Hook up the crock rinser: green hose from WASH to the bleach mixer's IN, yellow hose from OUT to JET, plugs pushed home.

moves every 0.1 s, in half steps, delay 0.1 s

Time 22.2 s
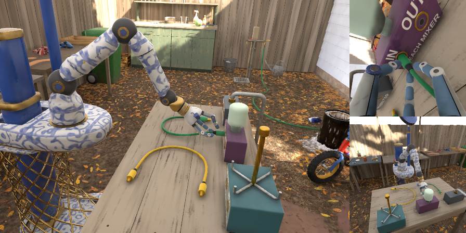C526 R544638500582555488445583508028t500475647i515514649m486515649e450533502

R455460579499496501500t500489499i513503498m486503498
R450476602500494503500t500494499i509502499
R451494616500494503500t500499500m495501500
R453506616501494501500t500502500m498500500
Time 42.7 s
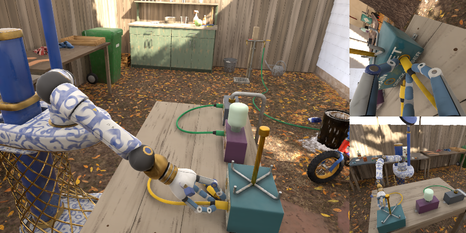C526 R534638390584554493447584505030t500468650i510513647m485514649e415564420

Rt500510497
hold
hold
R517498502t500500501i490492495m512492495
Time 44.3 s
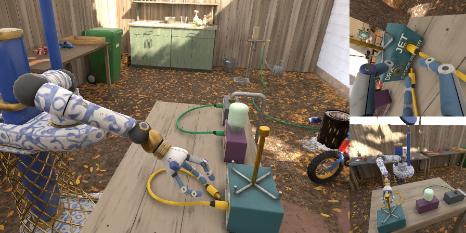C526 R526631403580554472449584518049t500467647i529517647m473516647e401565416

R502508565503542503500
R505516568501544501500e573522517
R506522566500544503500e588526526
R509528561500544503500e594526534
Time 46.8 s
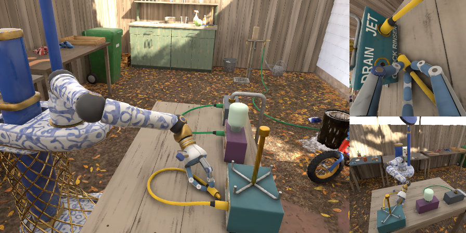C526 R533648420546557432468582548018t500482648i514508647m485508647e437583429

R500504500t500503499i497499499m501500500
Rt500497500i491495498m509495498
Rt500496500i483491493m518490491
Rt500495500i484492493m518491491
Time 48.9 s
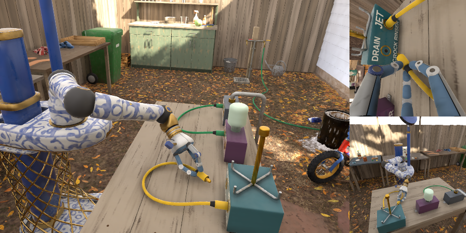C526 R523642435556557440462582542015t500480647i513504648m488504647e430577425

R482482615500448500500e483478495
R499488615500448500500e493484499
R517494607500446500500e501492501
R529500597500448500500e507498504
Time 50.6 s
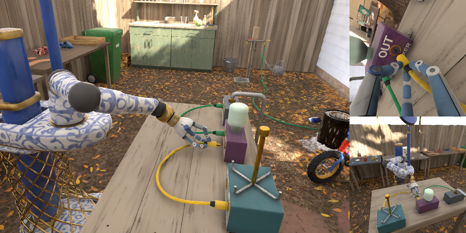C526 R535640476582555488445583508015t500480647i513504648m488504647e433574428

R514500500
R513500498500502497500
R511498497
R513498498
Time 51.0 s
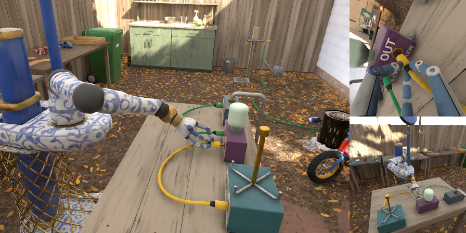C526 R538640476583553486447585509015t500480647i513504648m488504647e435575429

R511498500
R511500500
R516498498
R520496497e506508503
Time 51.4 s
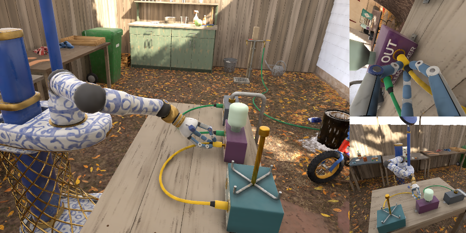C526 R540640476584553486448585509015t500481647i513505648m488505647e436575430

R524494495e507508504
R523494497e507498507
R527492495t500497502e509496508
R531492494t500495503
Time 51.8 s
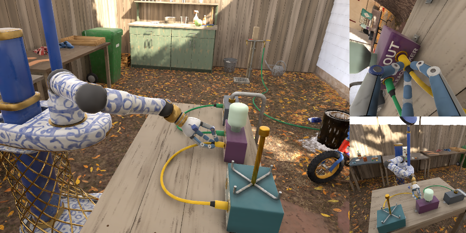C526 R543639476583554486447584509015t500483646i513508648m488507647e437575431

R531492494t500494502
R531494496t500499500
R527490495
Rt500502499
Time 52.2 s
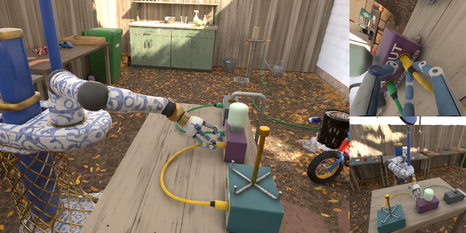C526 R545638475583554486446584509023t500478648i516513649m490512647e438574432

hold
hold
R514498497i490492496m508493496
R506502497t500499500i499500500m501500500
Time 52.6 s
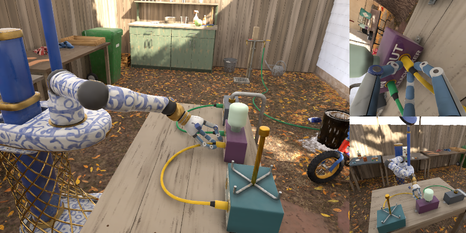C526 R545637475583555486446584509023t500479647i516515649m490513647e439574432

R496504499t500498500i501500500m499500500
R484506502t500497501i501501500m499501500
R477500503t500497500i501501499m498501499
R476490502t500497500i502502499m497502499e484498488
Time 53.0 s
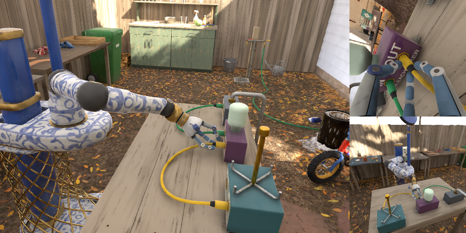C526 R543638476583553486447585509027t500477648i517515649m489514647e438574431

R473470502t500493500i507501499m489502500e481480491
R469452504t500489499i510502498m485503500e477462492
R461438507t500493499i508500498m488502500e470452491
R456432505t500498499m493501500e464446491
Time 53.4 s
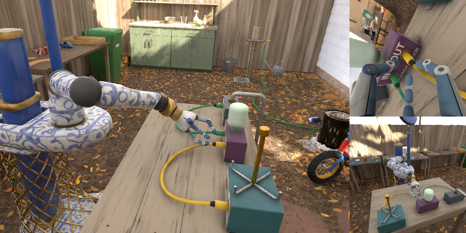C526 R537630476584553486448585509044t500468647i524517648m478516647e434570429

R456434505e464446494
R461442507m499499500e467448499
R470458505t500501500i500499500m499499500e473462499
R480472503e482478499
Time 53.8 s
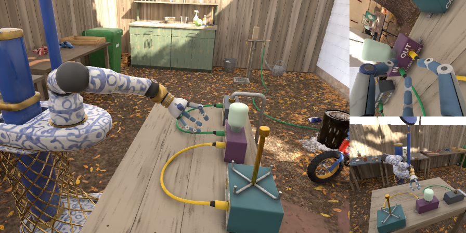C526 R528617478584553486448585509048t500468646i527516647m473516647e426558428

hold
R497496500
hold
hold
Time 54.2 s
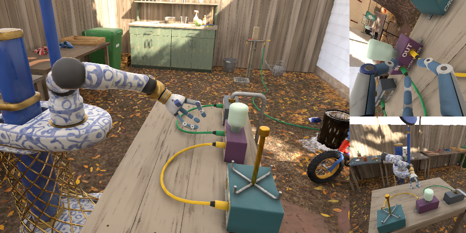C526 R526615478584553486448585509047t500468646i527516647m473516647e423556428

hold
hold
hold
hold
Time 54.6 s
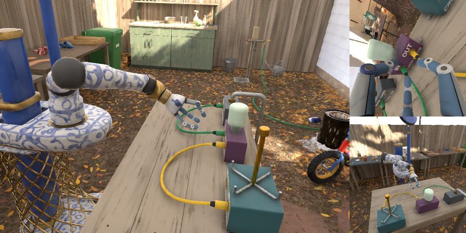C526 R526615478584553486448585509047t500468646i527516647m473516647e423556428

hold
hold
hold
hold
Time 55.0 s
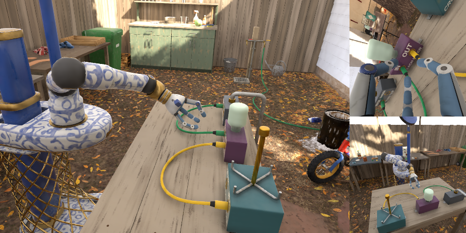C526 R526615478584553486448585509047t500468646i527516647m473516647e423556428

done
